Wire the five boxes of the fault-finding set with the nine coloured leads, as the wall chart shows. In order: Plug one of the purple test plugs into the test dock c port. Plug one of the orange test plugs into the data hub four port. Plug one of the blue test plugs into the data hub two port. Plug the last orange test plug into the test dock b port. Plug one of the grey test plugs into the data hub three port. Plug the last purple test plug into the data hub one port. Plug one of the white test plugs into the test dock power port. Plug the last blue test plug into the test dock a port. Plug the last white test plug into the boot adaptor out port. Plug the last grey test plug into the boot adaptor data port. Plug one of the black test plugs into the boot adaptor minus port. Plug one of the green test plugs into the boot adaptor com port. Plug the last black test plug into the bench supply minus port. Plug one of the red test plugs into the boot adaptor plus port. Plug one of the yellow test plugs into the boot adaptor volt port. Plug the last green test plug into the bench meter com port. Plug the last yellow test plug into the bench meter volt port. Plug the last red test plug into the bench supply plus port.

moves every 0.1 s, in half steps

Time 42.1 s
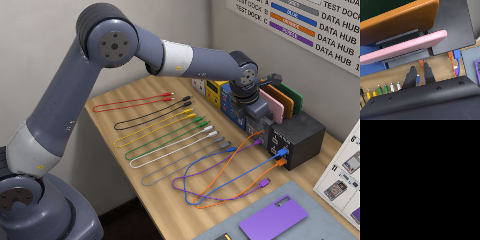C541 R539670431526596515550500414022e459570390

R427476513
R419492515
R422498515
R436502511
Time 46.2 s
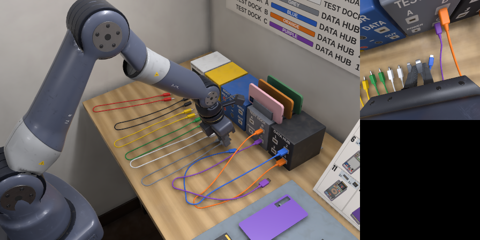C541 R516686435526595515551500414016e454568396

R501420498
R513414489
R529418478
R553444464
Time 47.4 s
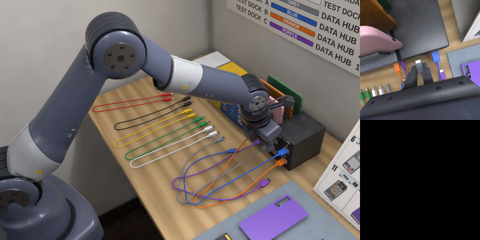C541 R545678417527595516550500413016e464572384

R498546499
R497540501
R498532499
R498516499
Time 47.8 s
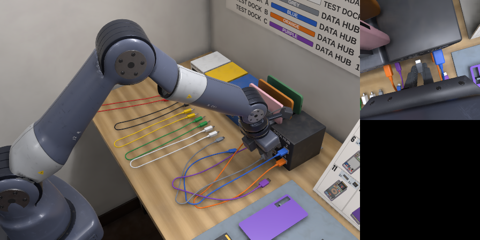C541 R544686417528595516550500413016e467576385

hold
hold
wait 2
R484500491
R471504483499500502500
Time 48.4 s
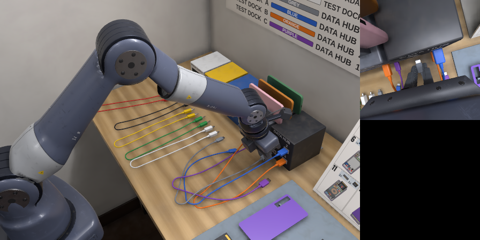C541 R544686416528595516550500413016e467576385

R465508480498498503500
R468510484498498503500
R478514490
R490518494499500502510
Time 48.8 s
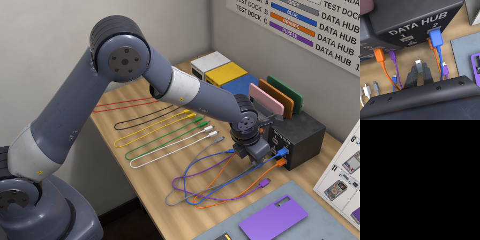C541 R537689413526595515550500414016e465574384

R495512497499500502504
hold
R497500498
R497504498
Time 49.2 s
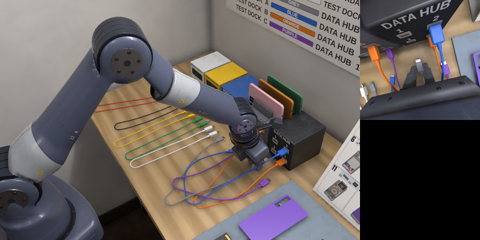C541 R537691412525596515550500414020e466574384

R497506498
hold
R498500499
R498500499500500500480
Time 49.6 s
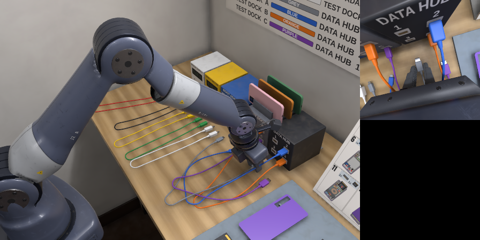C541 R536692412525596515550500414020e466575384

hold
hold
hold
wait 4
R503486502
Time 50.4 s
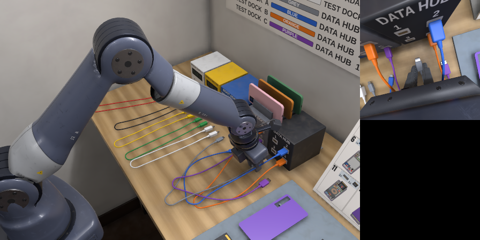C541 R536692412525596515550500414016e466575384

R510474506
R521468512501500498500
R526474515
R526484515501500498500
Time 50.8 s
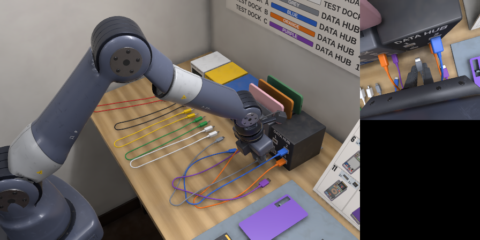C541 R540686415525596515550500414016e466574384

R519494511
R511498504501500498500
hold
hold
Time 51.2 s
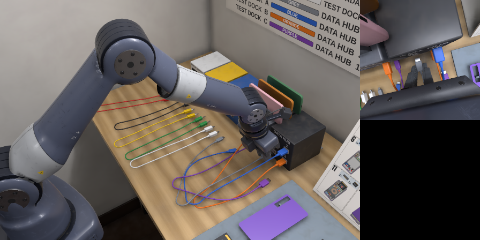C541 R543686416526595515551500414016e467576385

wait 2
R500498500
R502498501501502498500
R505498503
R507498504
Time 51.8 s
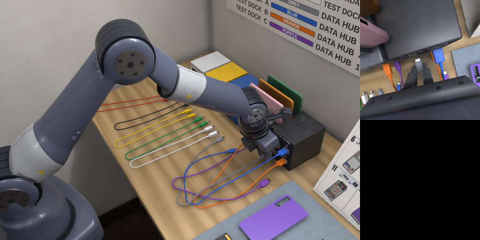C541 R544686416527595516550500413016e467576385

R509500505
R509500505
R509498505
R511496504
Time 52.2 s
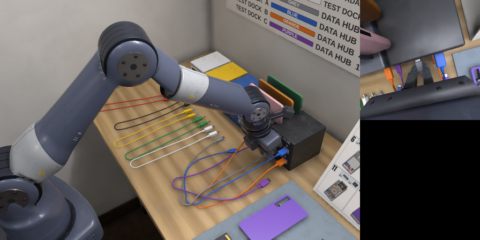C541 R545686417527595516550500413016e468578386

R513498505
R517498507
R517498507
R520498509
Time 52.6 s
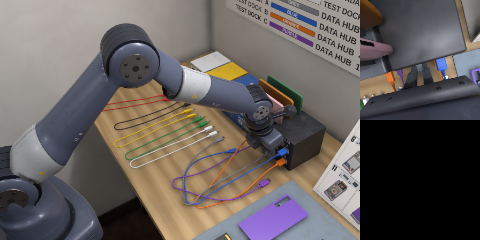C541 R547686418526595515550500413016e469579386

R515498506
R515498506500500496500
hold
hold
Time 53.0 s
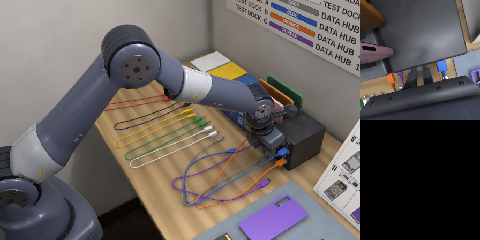C541 R547686418525596514550500413016e469580386

R508498502
R502498501503500495510
R500496500
hold
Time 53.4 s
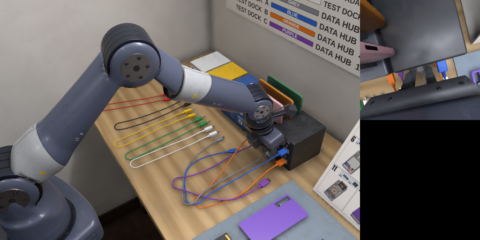C541 R547686419526595515550500413025e469579386

R498498496
R499496497
R498478499
R498456499
